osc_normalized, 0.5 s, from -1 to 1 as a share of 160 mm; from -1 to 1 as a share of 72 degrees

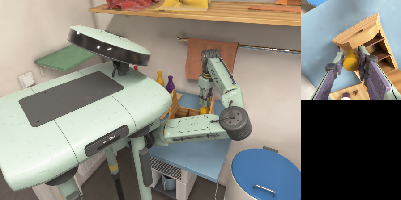R 612 -10 175, 0 0 -100, -100 7 0, 28. Base. Camera -157 -571 817, 49 67 -56, 78 -63 -6

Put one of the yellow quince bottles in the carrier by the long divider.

[0.000, 0.001, -0.051, 0.000, 0.000, 0.000, 1.00, 0.000, 0.000, 0.000]
